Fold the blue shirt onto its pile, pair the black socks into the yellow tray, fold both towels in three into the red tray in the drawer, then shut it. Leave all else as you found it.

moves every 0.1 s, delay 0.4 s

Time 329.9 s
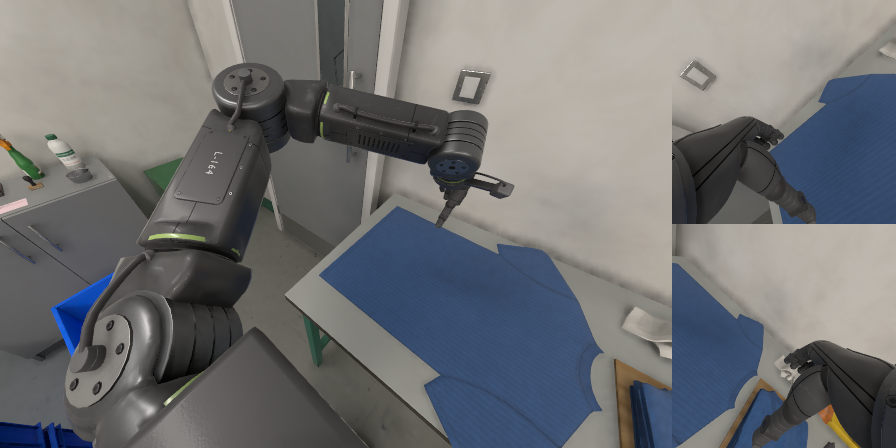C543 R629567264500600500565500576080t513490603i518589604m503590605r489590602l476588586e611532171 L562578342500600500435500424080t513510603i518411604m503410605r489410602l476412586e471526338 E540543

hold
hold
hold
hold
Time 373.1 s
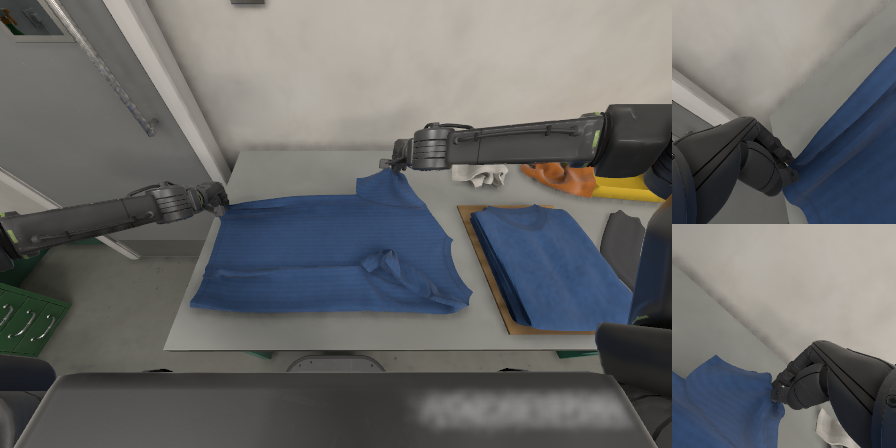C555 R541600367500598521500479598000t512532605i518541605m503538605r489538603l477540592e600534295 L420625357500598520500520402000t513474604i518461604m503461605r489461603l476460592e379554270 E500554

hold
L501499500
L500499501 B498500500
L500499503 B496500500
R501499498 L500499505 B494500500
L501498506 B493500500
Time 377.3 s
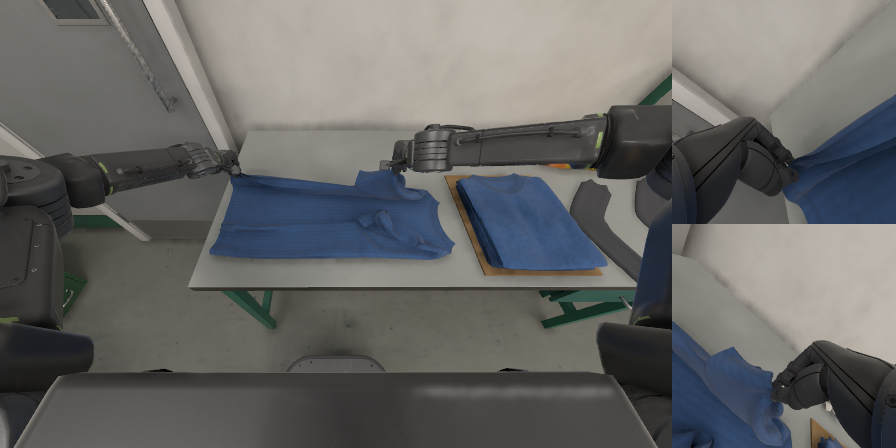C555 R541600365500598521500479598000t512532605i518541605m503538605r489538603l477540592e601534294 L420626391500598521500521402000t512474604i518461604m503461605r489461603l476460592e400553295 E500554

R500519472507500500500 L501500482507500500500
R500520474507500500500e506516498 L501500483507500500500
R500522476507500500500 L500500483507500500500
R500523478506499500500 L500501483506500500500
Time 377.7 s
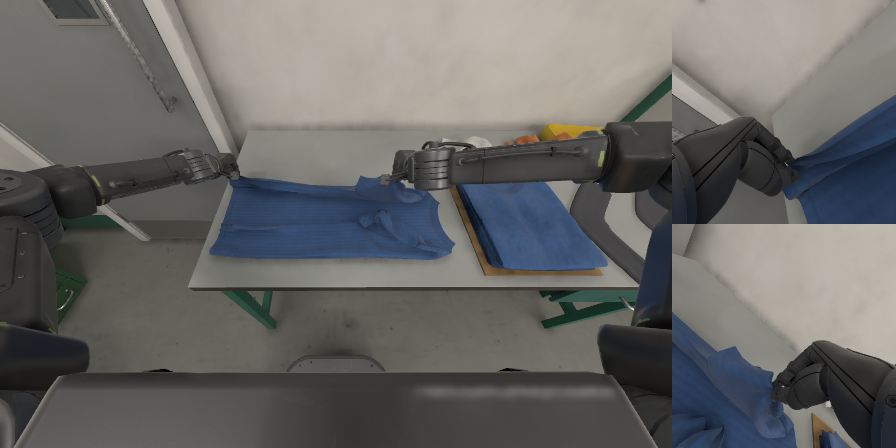C555 R541604359500597525500475597000t512532605i518541605m503538605r489538603l477540592e603537293 L420626387500597525500525403000t513474604i518461604m503461605r489461603l476460592e396555291 E500554

R500524480506500501500 L500502484506500500500
R500525482507500501500 L500504485505500499500
R501527483507500500500 L501507485505500500500
R500529484507500500500e501533498 L500509486505500500500
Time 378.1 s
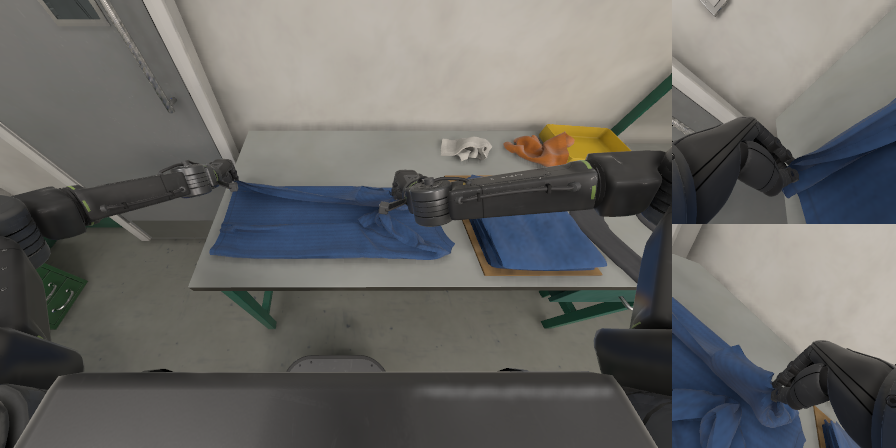C555 R541611351501594533500467594000t512532605i518541605m503538605r489538603l477540592e606543292 L420626382500595532500532405000t513474604i518461604m503461606r489461603l476460592e390560285 E500554

R500529485507500500500e502537495 L500510487505500500500
R501526488506500500500e502536493 L500509489
R501521491505500500500e501528494 L501508491503500500500
R501513495
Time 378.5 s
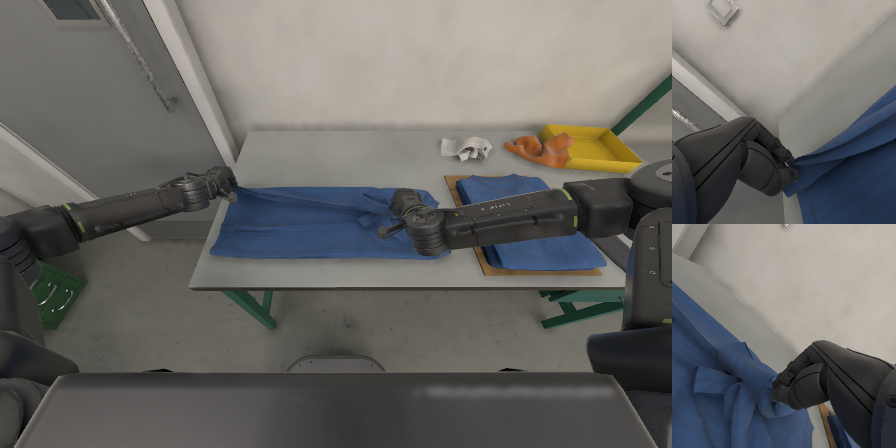C555 R541620346500592540500460592000t512532605i518541605m503538605r489538603l477540592e606551292 L420628377500593538500538407000t513474604i518461604m503461606r489461603l476460592e387563280 E500554

hold
L500500498
hold
hold
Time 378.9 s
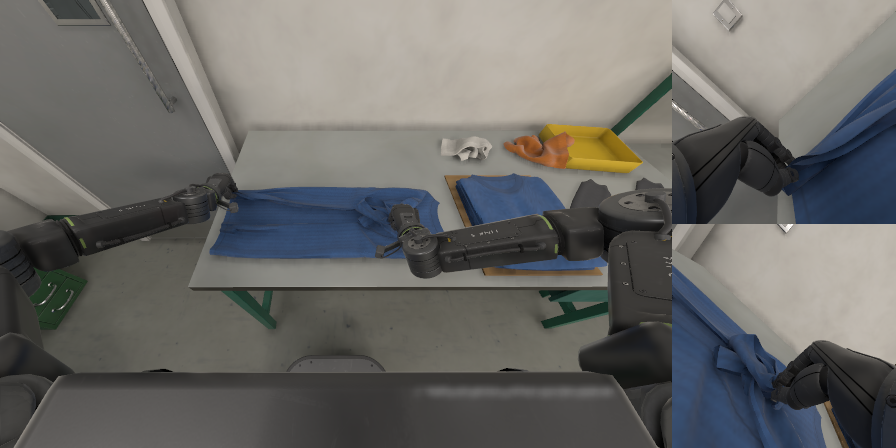C555 R541628342500589546500454589000t512532605i518541605m503538605r489538603l477540592e607562290 L420631374500591542500542409000t513474604i518461604m503461606r489461603l476460592e386567277 E500554

hold
hold
hold
R500500499501500500500
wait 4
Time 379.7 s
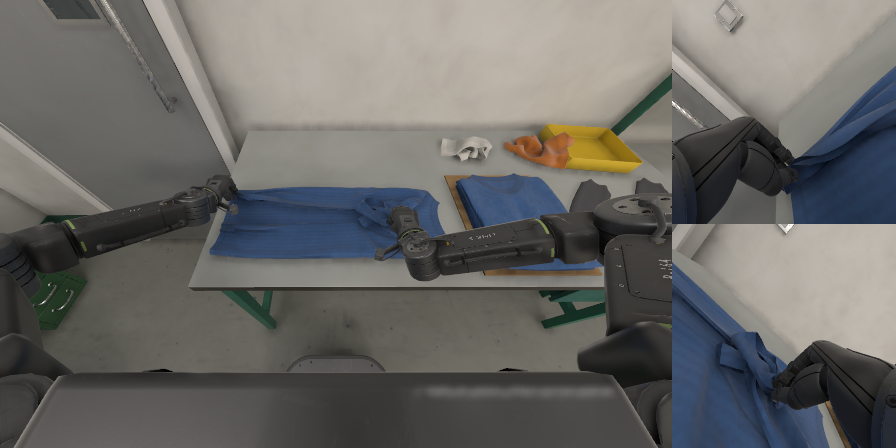C555 R541629342500589547500453589000t512532605i518541605m503538605r489538603l477540592e607564289 L420631374500591542500542409000t513474604i518461604m503461606r489461603l476460592e385567276 E500554

hold
hold
R501499499
hold
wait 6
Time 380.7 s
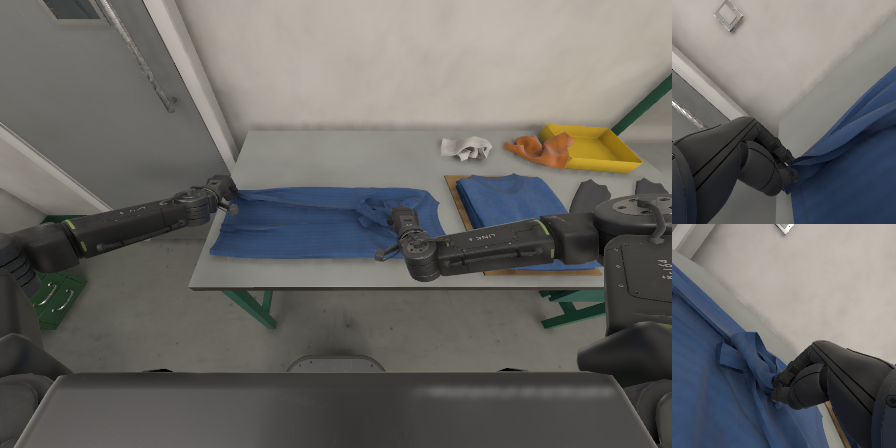C555 R541629342500588547500453588000t512532605i518541605m503538605r489538603l477540592e607564289 L420631374500591542500542409000t513474604i518461604m503461606r489461603l476460592e385567276 E500554

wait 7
R500500498498500500500 L500500499498500500500
R500500497495500500500e503501497 L500500498496500500500
R500501496492500500500e505502495 L500501497493500500500
R500501495490500500500 L501501497492500500500
R501501495488500500500 L501501497490500500500
R500501495488500500500 L501501497490500500500
R500501495489500500500 L500500497491500500500
R500501496492500501500 L500500497493500500500e504488509
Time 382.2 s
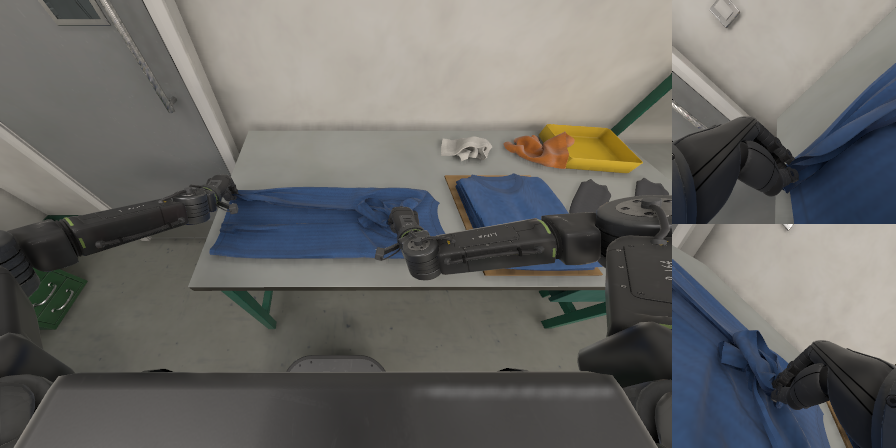C555 R541629341500590543500457590000t512532605i518541605m503538605r489538603l477540592e607565289 L420632373500592539500539408000t513474604i518461604m503461606r489461603l476460592e386566277 E500554

R501500497495500500500i497480489
hold
L500499499499500500500
L500499499
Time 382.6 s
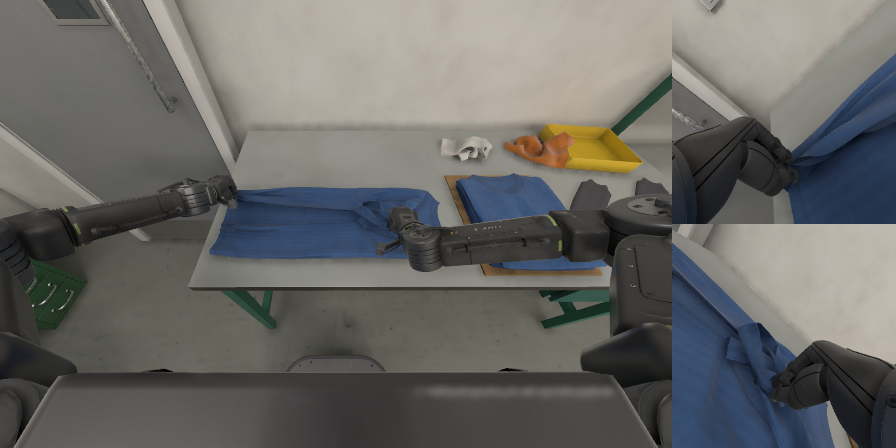C555 R541630339500595530500470595000t512532605i518541605m503538605r489538603l477540592e608563288 L420633372500596528500528404000t513474604i518461604m503461606r489461603l476460592e386562279 E500554

hold
hold
hold
Rt505535481i497481490m502491495r500501500 Lt504469486i497517490
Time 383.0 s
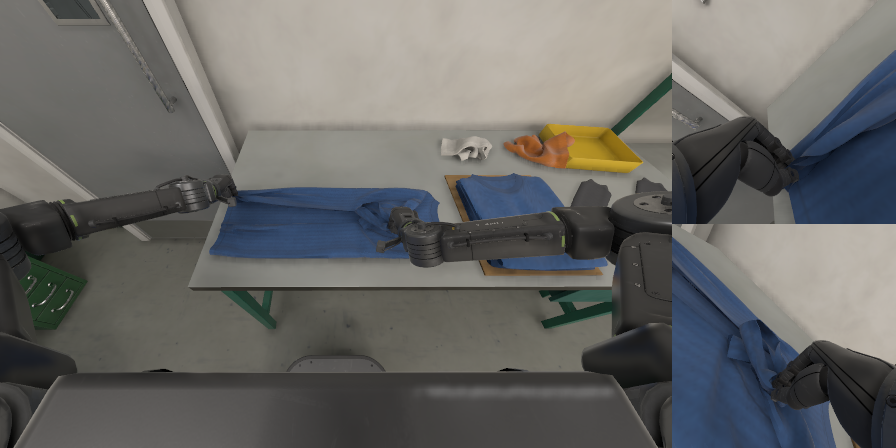C555 R541630339500597526500474597000t512532605i518541605m503538605r489538603l477540592e608562288 L420633372500597525500525403000t513474604i518461604m503461606r489461603l476460592e387560281 E500554

Rt503523489i498491496m501500498r499507501l498507502 Lt503479492i499507496m500500498r499492501l498494501
Rt501496499i500512501m500519501r499521502l497522502 Lt501500500i500483503m500480503r498481502l497481502
Rt500478500i500525501m500531502r500532501l499528501 Lt500517501i501472501m500470500r500470500l500471501
Rt500472500i500527499m501525500r499525499l501522499 Lt499522501i499473500m501475499r500478500
Rm501513499r501514498l502512498 Lt499519501i498483499m501487498r502489498l502486498
Rt500490499m501507498r501505498l502507498 Lt500508500i499491499m500494499r501494498l503494498
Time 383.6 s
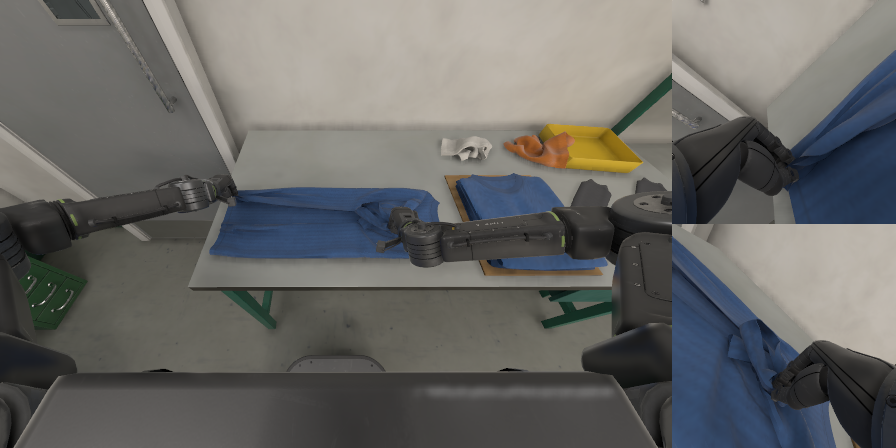C555 R541630339500597526500474597000t512532605i518542605m503539605r489539603l476541592e608562288 L420633372500597524500524403000t513473604i518461604m503460606r489460603l476459592e387560281 E500554

Ri500502500 Lr501496499l501496498
Rm500503500 Ll501497499
hold
hold
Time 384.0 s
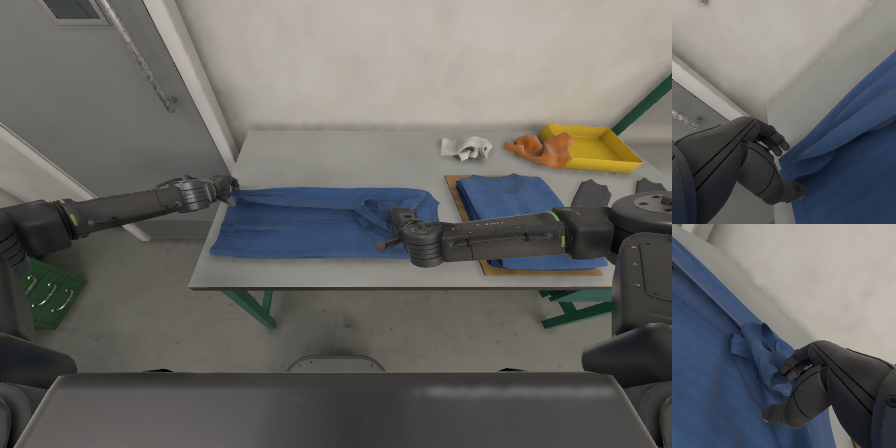C555 R541630339500597526500474597047t512508605i517570605m504567606r488569603l475569593e608562288 L420633372500597524500524403047t512492605i518432605m504432605r489433603l476431593e387560281 E500554

hold
R500499500496500500500 L501499499497500500500
R500499500492500500500 L501499499493500500500
R500498499487500500500 L501498498487500500500
R501498497483500500500 L501497497483500500500
R500498495480500500500e497482506 L500496495481500500500
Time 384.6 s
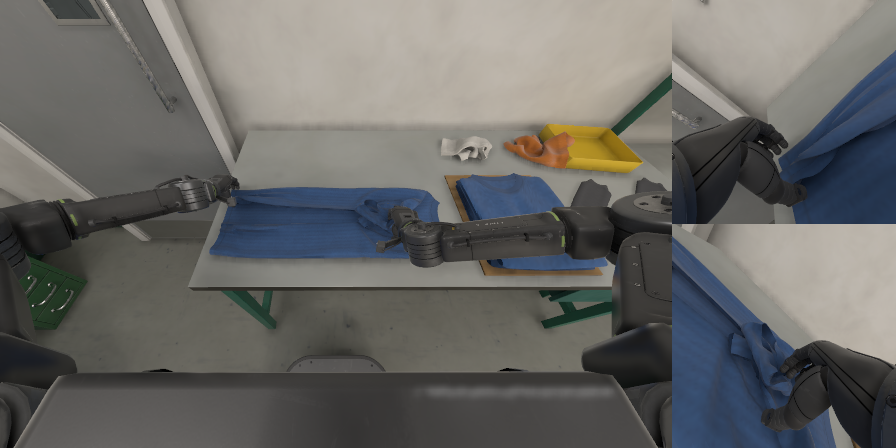C555 R541630339500597526500474597050t512507604i517571606m504570605r489571602l477572592e608562288 L420633372500597524500524403050t513492605i518429605m503430605r490429602l477427592e387560281 E500554

R500498493480500500500e495482507 L500496492480500500500e511485514
R500498491481500500500 L500497490482500500500e508492510
R500499489483500501500 L501498487484500500500
R500500483488500501500 L502499481488500500500
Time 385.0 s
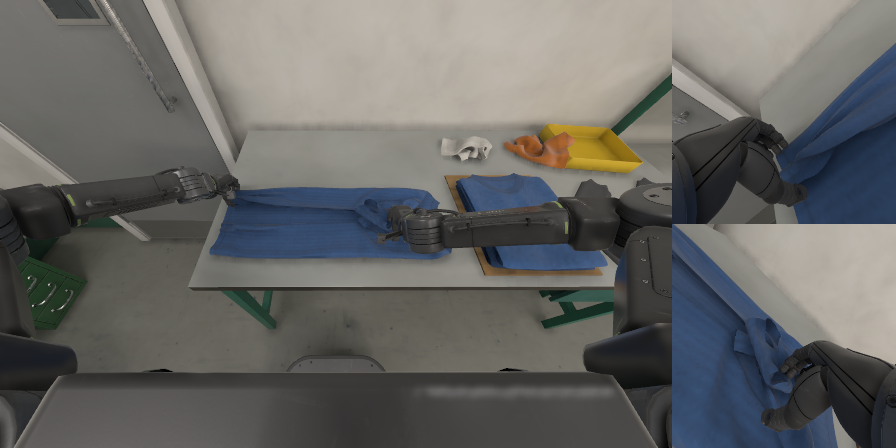C555 R541630338501599511500489599050t512507604i517571606m504570605r489571602l477572592e608559289 L420633371500600510500510400050t513492605i518429605m503430605r490429602l477427592e389556284 E500554

R501500478493500500500 L501498476
R502501472 L501499469496500500500
R502502469498500500500e507501493 L500499466
R502502470498500500500 L500500466498500500500
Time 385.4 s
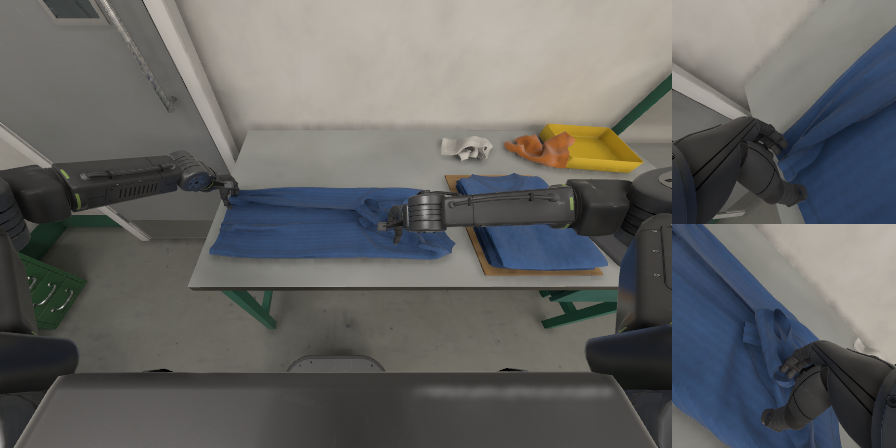C555 R541630334500599489500511599050t512507604i517571606m504570605r489571602l477572592e607554291 L420632367500599489500489401050t513492605i518429605m503430605r490429602l477427592e392551287 E500554

R502502475 L500500469
R502500483 L501499475
R501497490501500500500 L501495481501500499500
R500490496503500500500 L501488486502500500500
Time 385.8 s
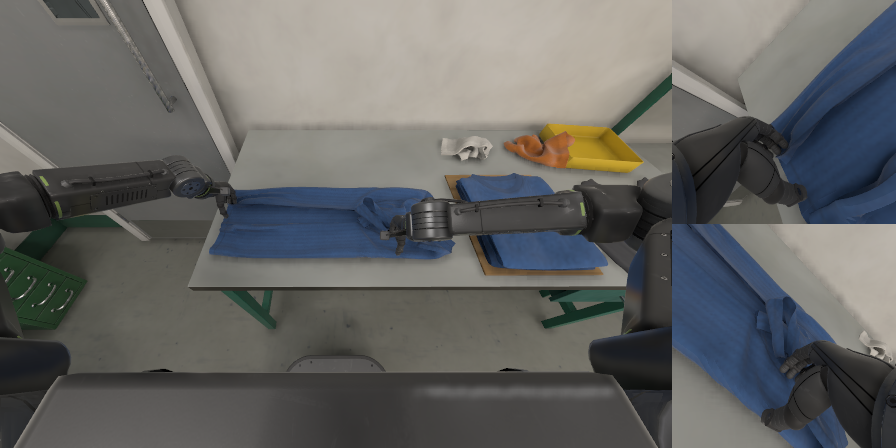C555 R542630325500599485500515599050t512507604i517571606m504570605r489571602l477572592e609554289 L420632357500599485500485401050t513492605i518429605m503430605r490429602l477427592e388550283 E500554

R500483500504500500500 L500481488504500500500
R500474503504500500500 L501473490504500500500e492492485
R501470506504500500500 L500468492504500500500e492490484
R501472507504500500500 L500469495504500500500
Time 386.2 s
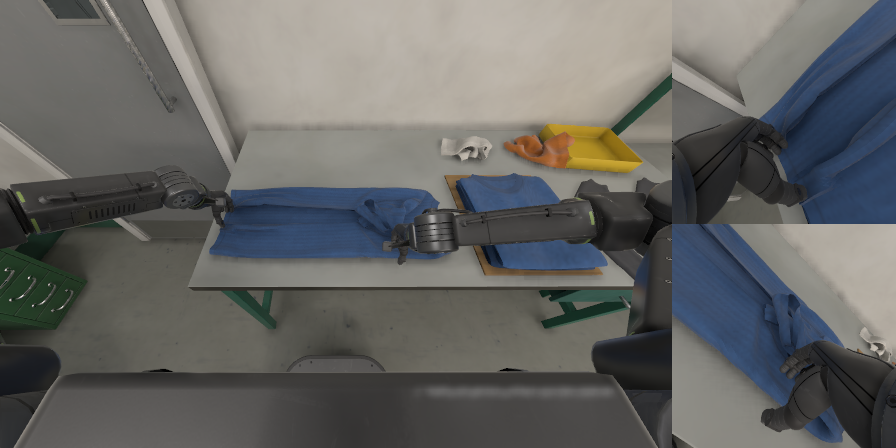C555 R542630320500599484500516599050t512507604i517571606m504570605r489571602l477572592e611554287 L420631349500599485500485401050t513492605i518429605m503430605r490429602l477427592e383550277 E500554

R500477508 L500475497
R500485505502500500500 L501484498
R500492503
hold
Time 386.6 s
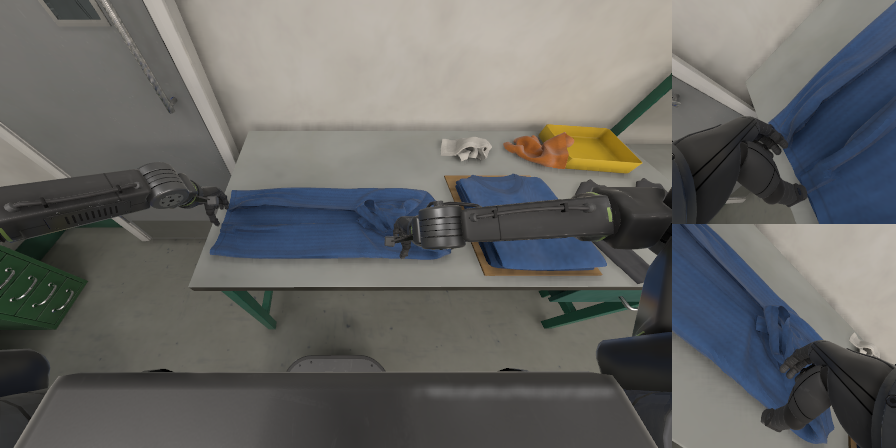C555 R542623322500599489500511599050t512507604i517571606m504570605r489571602l477572592e612552286 L420623347500599489500489401050t513492605i518429605m503430605r490429602l477427592e380548271 E500554

hold
hold
B500501500
B504507500
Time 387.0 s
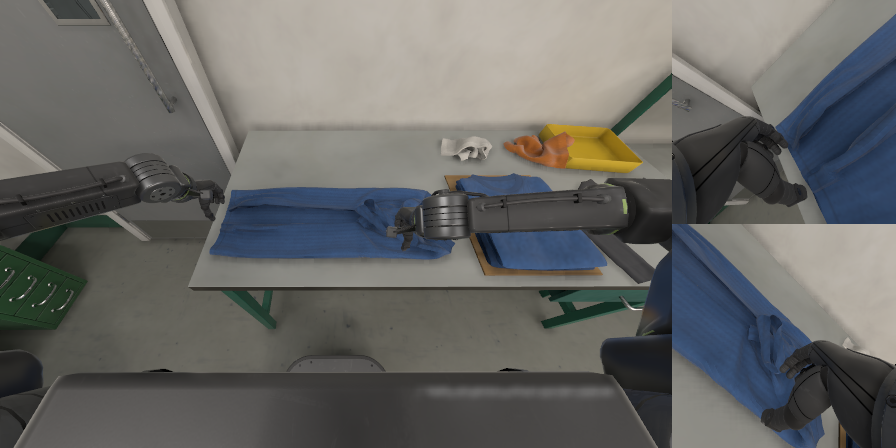C555 R542618324500600491500509600050t512507604i517571606m504570605r489571602l477572592e613549285 L420618346500600491500491400050t513492605i518429605m503430605r490429602l477427592e379547268 E500554

B511518500
R498500500 B518531500
B524541500
B528548500
B530551499
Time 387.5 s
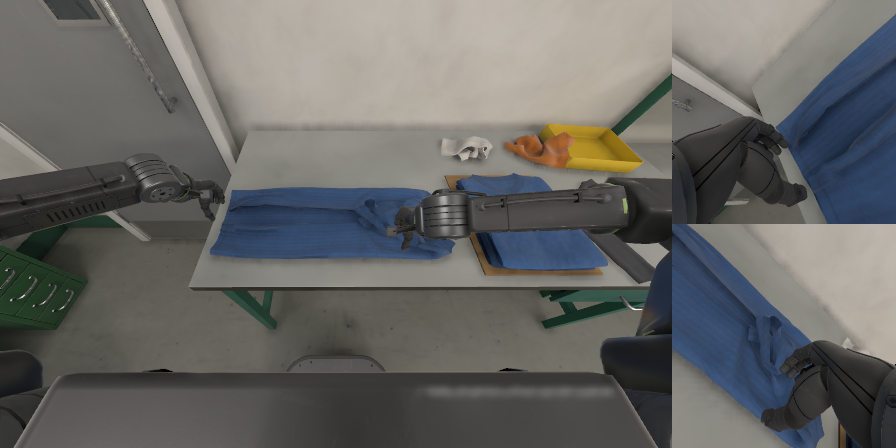C555 R542617324500600491500509600050t512507604i517571606m504570605r489571602l477572592e612549286 L420617346500600491500491400050t513492605i518429605m503430605r490429602l477427592e378547269 E500554

B529550499
L501498498501500500500 B527545500
B522538500
B516527500
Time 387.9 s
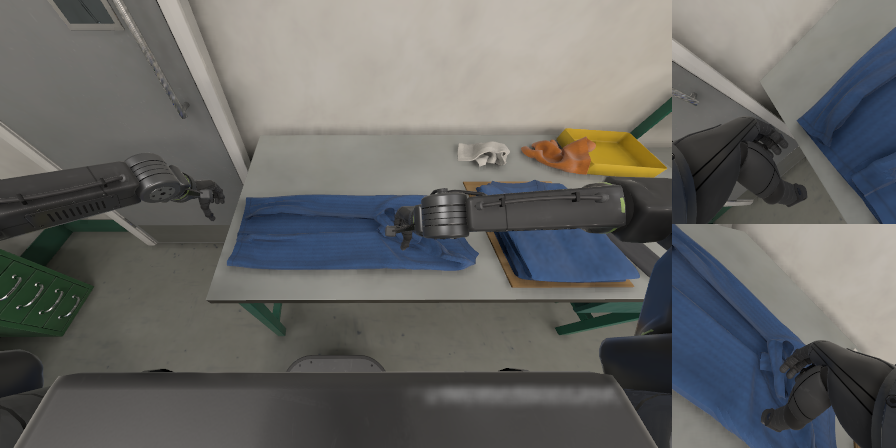C555 R542618324500600491500509600050t512507604i517571606m504570605r489571602l477572592e612549286 L420618346500600491500491400050t513492605i518429605m503430605r490429602l477427592e379547269 E500554

B508514500
hold
hold
hold
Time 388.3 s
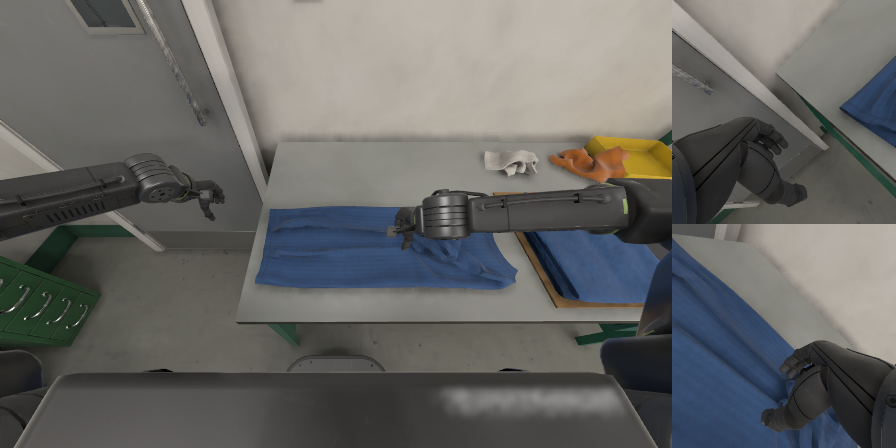C555 R542617323500600491500509600050t512507604i517571606m504570605r489571602l477572592e612549286 L421618346500600491500491400050t513492605i518429605m503430605r490429602l477427592e378547269 E500554

hold
hold
hold
L501498498
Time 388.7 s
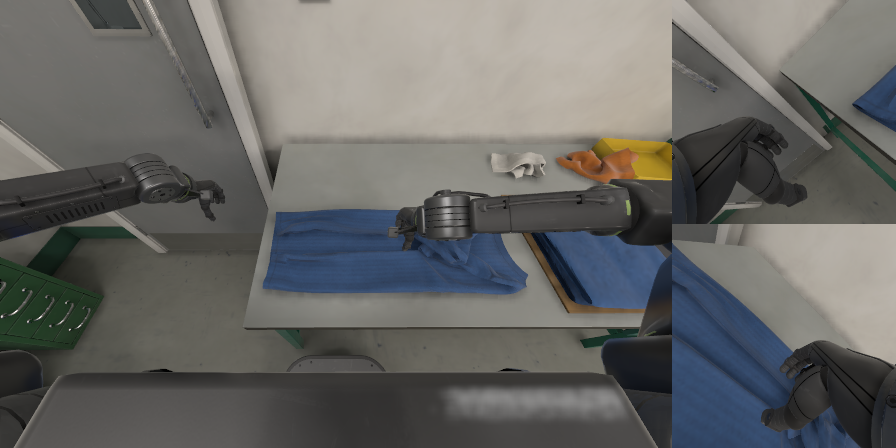C555 R543617323500600491500509600050t512507604i517571606m504570605r489571602l477572592e614549284 L421617346500600491500491400050t513492605i518429605m503430605r490429602l477427592e379547268 E500554

hold
hold
hold
R499499500 Lm500499500r500499500l500499500
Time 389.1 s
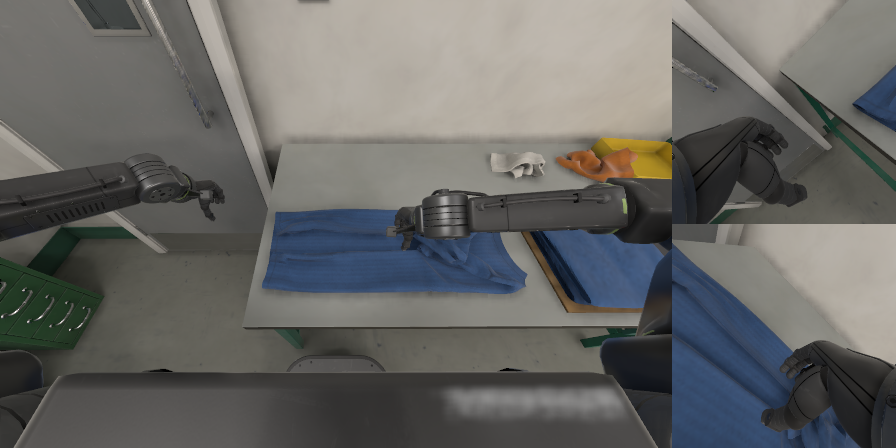C555 R542617324500600491500509600050t512507604i517571606m504570605r489571602l477572592e613549285 L420618346500600491500491400050t513492605i518429605m503430605r490429602l477427592e379547268 E500554

R495499502500497500500t500496501i500505500m500505500r500505500l501503500 L503499494500503500500t500505500i500495500m500495500r500495500l500496500
R490498504501493500500 L507499489501507500500
R482497508501487501500t500496500 L512499482501513499500r500496500
R475496512501483501500l500502499 L516499477501517499500l500499500
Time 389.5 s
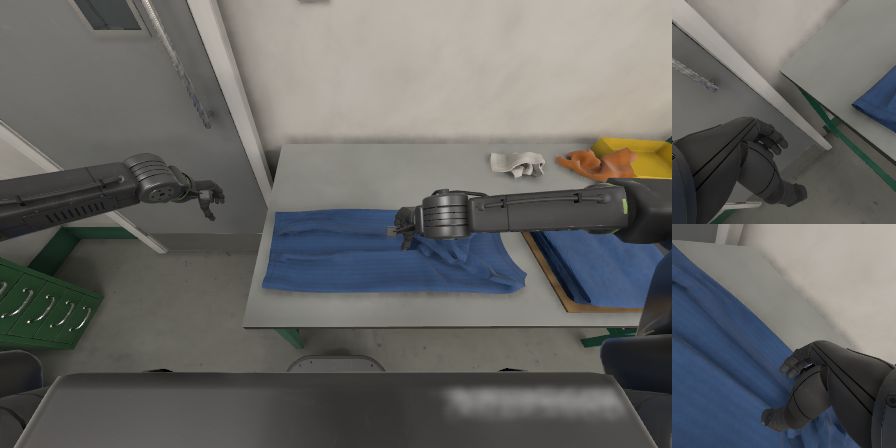C555 R542617324500600491500509600050t512507604i517571606m504570605r489571602l477572592e612549285 L420617346500600491500491400050t513492605i518429605m503430605r490429602l477427592e379547268 E500554

R470496514501480501500 L518499474501520499500
R468497514502479501500 L519499473501521499500
R468497514502479501500e482494517 L519500474501521499500
R468497514502480502500 L519500474501520499500
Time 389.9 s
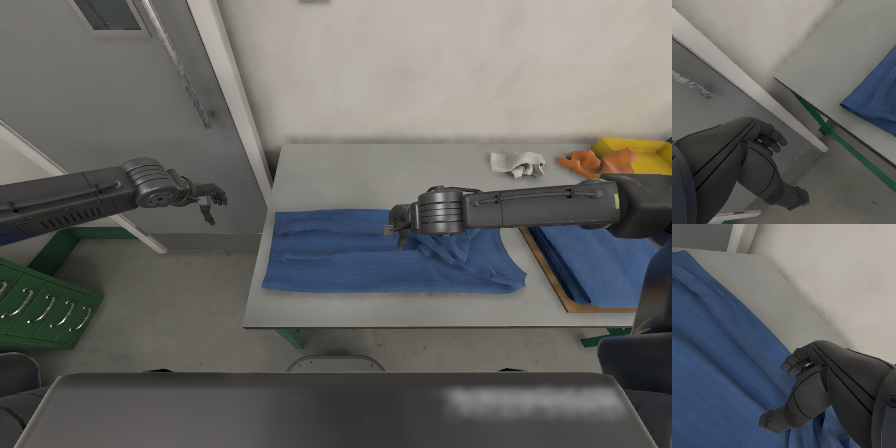C555 R538617326501600492491508599059t512503605i518575606m504575605r489576602l477575592e611549287 L423617342499600492491492401059t513497605i518425605m503425605r490425602l477423591e378547266 E500554

R467497514502480502500 L520499475501520499500
R467498513502480502500 L520499475501521499500
R466498513502479501500 L520499477501521499500
R466498513501479501500 L520500477501521498500
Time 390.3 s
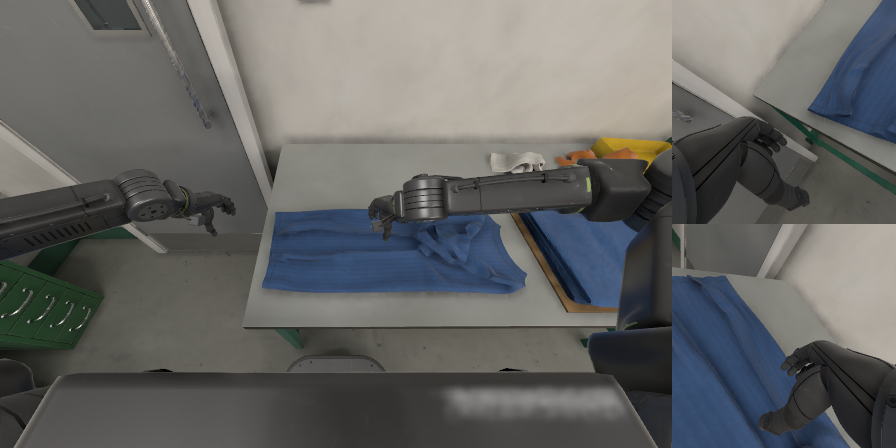C555 R527616331502600493467507594060t512503604i518575606m504575605r489576602l478574592e605548292 L429617334499600494467494406060t513497605i518424605m503425605r490424602l476423591e376548261 E500554

R466498513501479501500e472494517 L520500478501521498500
R466498513501479502500e474494515 L520500479501521498500
R465498512502479502500e471495515 L521500480501520499500
R465499512502480502500e471497514 L521499480501520499500
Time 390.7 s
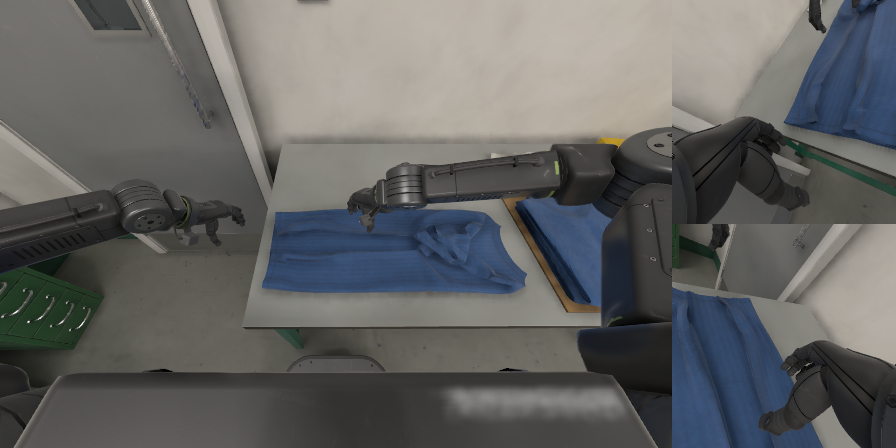C555 R517616335502600495448505585060t512503604i518575606m504575605r489576602l478574592e598547298 L435617327498600496448495415060t513497605i518424605m503425605r490424602l476423591e375549257 E500554

R465499512502480502500 L521499481501521499500
R465499512502480502500 L521499482501521499500
R464499511502479501500 L521500482501521499500
R464500511502479501500 L522500483501521499500
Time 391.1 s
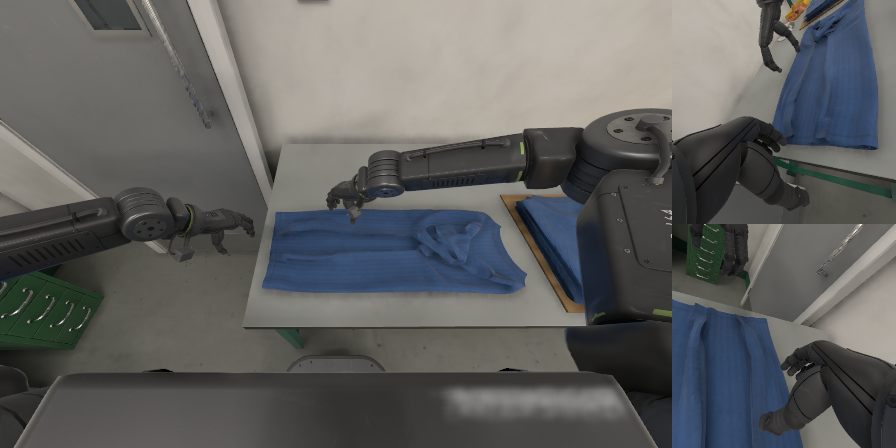C555 R504615341502600497427503568060t512503604i518575606m504575605r489576602l478574592e589544304 L442618319499600498427497432060t513497605i518424605m503425605r490424602l476423591e374550256 E500554

R464500511502479501500 L521501484501521499500
R464503511501480502500 L522503485501520499500
R463511511501480501500 L522510485500520499500
R462521510501480501500 L522517486500520500500
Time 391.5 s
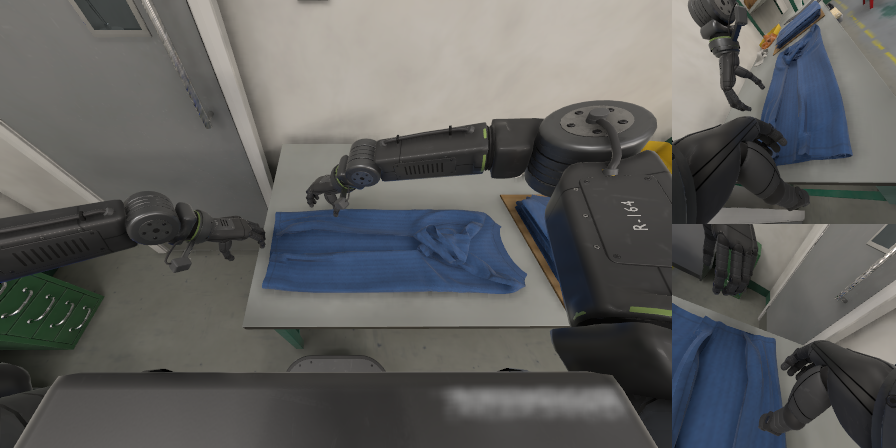C555 R492615345501600498413502549060t512503604i518575606m504575605r489576602l478574592e578545308 L449618313499600499413499451060t513497605i518424605m503425605r490424602l476423591e375549258 E500554

R461531510501480501500 L522526487500520500500
R461537509501480501500 L522531488500519500500
R467535507501483501500 L519530490500517500500
R474529504501487500500 L515523492500513500500
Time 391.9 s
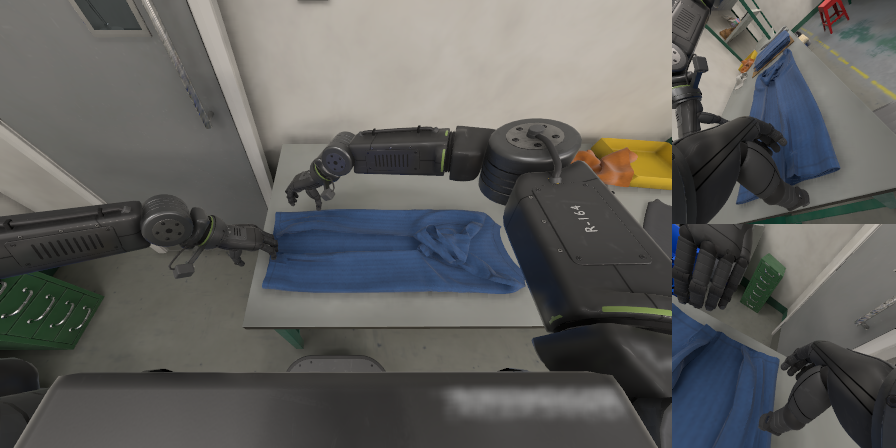C555 R481617349500600499404501530060t512503604i518575606m504575605r489576602l478574592e567552311 L455619309500600500404500471060t513497605i518424605m503425605r490424602l476423591e377549263 E500554

R485518502501492500500 L510514494500508500500
hold
hold
hold
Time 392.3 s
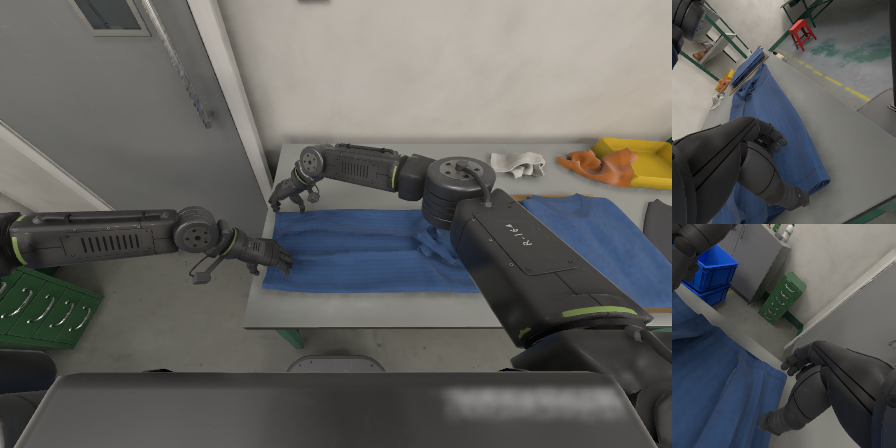C555 R468628352500600499400500507060t512503604i518575606m504575605r489576602l478574592e549566310 L462628305500600500400500493060t513497605i518424605m503425605r490424602l476423591e381552273 E500554

hold
hold
hold
hold
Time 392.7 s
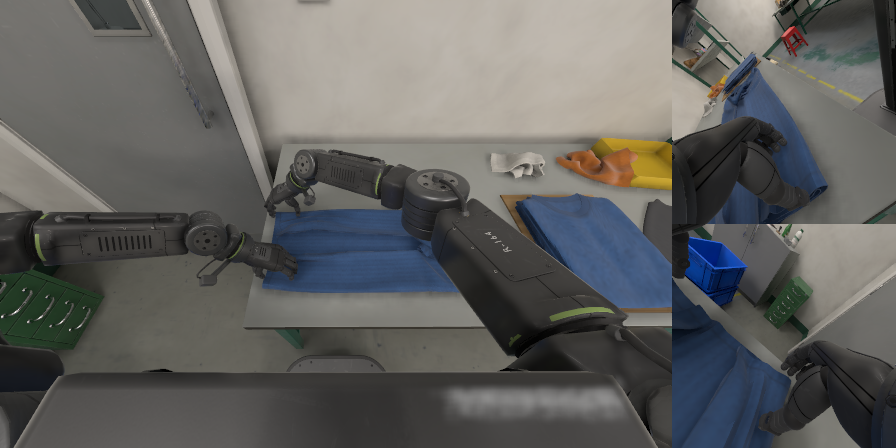C555 R464632353500600500400500500060t512503604i518575606m504575605r489576602l478574592e541570309 L464632304500600500400500500060t513497605i518424605m503425605r490424602l476423591e384554276 E500554

R502498499
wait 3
R501501498 L502501499
R501503498 L502503499
R502506497 L503506499
R502508497 L504509499
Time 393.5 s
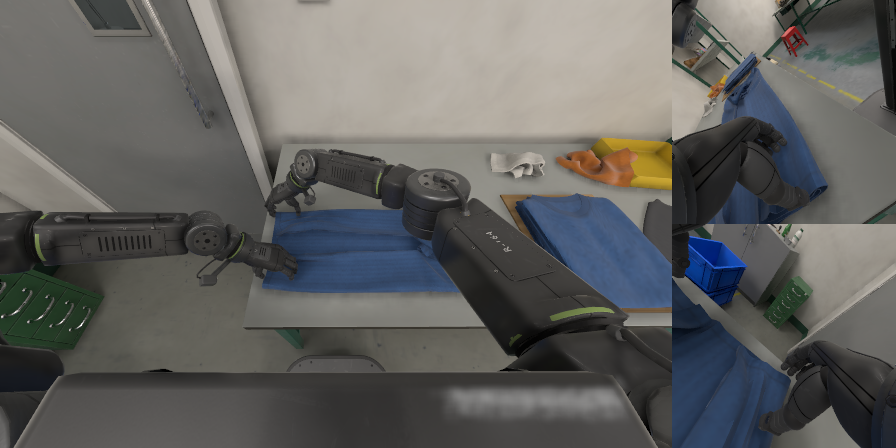C555 R464632353500600500400500500060t512503604i518575606m504575605r489576602l478574592e541570309 L464632304500600500400500500060t513497605i518424605m503425605r490424602l476423591e383554276 E500554

R502510497 L505510499
R502510497 L505510499
R502509497 L504508499
R502506497 L503507499
